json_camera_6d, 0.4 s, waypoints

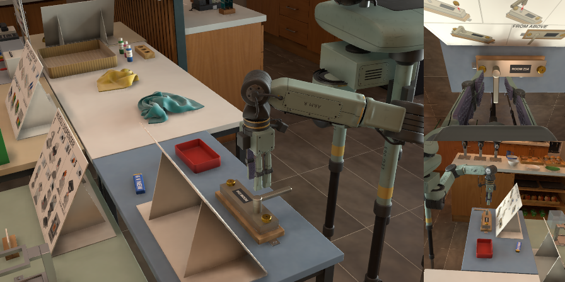R 115 93 1217, 4 88 47, -44 -41 80, 42. Base. Camera 1621, -4 -88 -47
{"arm": {"position": [0.115, 0.093, 1.217], "rotation": [-0.895, 0.246, -0.373, -0.444, -0.406, 0.799], "gripper": 0.042}, "base": [0.000, 0.000, 0.000]}

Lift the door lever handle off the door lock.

{"arm": {"position": [0.119, 0.157, 1.261], "rotation": [-0.895, 0.238, -0.378, -0.445, -0.412, 0.795], "gripper": 0.042}, "base": [0.000, 0.000, 0.000]}
